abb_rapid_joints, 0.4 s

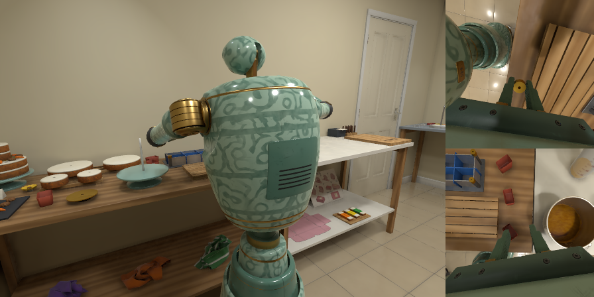R joints 84 68 -43 135 139 -135 96, 409 -293 1110, 40 2 -91, 25 -96 9, 40. L joints 79 17 -76 128 132 -138 -110, 310 32 953, -1 0 -100, 100 0 -1, 23. Torso joints 295. Base. Camera -572 416 1222, 89 -40 -22, -42 -91 -3
T_ROB_R: MoveAbsJ [84.4,68.0,-42.9,135.1,138.5,-135.0,96.2], vmax, fine, tool0;
T_ROB_R: g_MoveTo 40.4;
T_ROB_L: MoveAbsJ [79.4,16.7,-75.7,128.4,132.4,-137.5,-110.1], vmax, fine, tool0;
T_ROB_L: g_MoveTo 23.4;
Set_torso [294.8];
Set_base [0.0,0.0,0.0];

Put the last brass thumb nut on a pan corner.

T_ROB_R: MoveAbsJ [84.3,68.1,-42.8,135.1,138.6,-134.9,96.1], vmax, fine, tool0;
T_ROB_L: MoveAbsJ [80.5,16.5,-75.6,128.4,133.4,-137.2,-109.9], vmax, fine, tool0;
T_ROB_L: g_MoveTo 0.0;
Set_base [0.0,0.0,-0.2];
